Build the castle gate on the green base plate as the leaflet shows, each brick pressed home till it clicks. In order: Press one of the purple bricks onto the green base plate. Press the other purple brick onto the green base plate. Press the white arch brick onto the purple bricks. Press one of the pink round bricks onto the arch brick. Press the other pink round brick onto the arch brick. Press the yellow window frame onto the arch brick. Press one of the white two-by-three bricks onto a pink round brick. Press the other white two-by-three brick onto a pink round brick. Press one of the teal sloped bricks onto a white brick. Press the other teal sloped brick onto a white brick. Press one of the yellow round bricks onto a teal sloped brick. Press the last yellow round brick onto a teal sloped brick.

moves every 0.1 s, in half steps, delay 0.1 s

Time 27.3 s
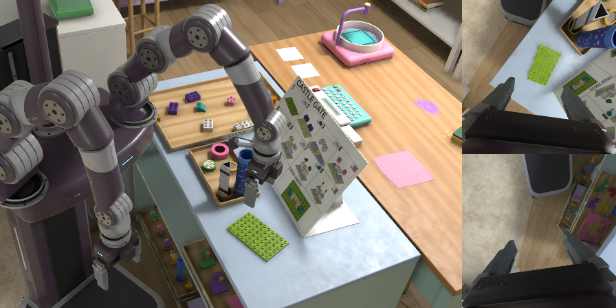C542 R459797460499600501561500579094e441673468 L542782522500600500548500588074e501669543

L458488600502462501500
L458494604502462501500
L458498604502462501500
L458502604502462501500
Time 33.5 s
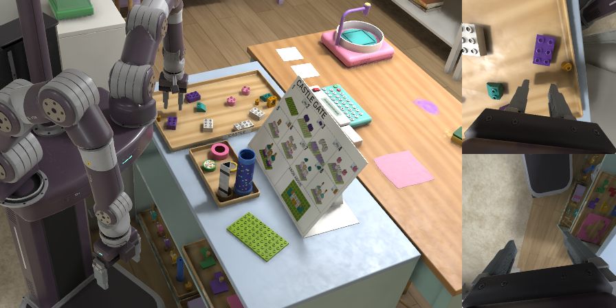C542 R459797460499600500561500579094e441673468 L477823652500600500400500505049e472698631

L500488434
L499494442
L500498455500498500500
L501498470
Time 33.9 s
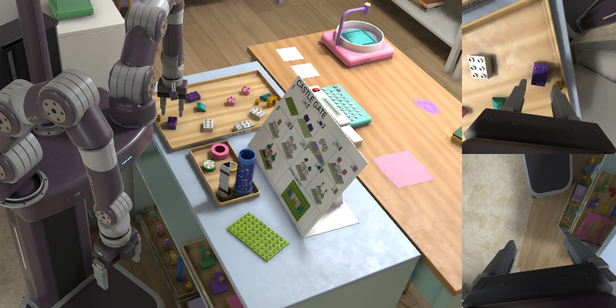C542 R459797460499600500561500579094e441673468 L477821640500600500400500505049e473695628

L499498480
L500500489498500499500
L500500496
hold
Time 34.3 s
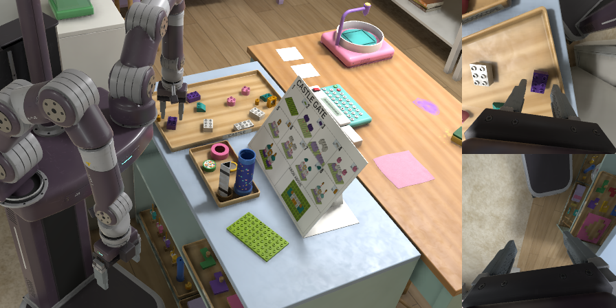C542 R459797460499600500561500579094e441673468 L477821637500600500400500504049e474694628

hold
hold
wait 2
L498510499
L497522501501502498500
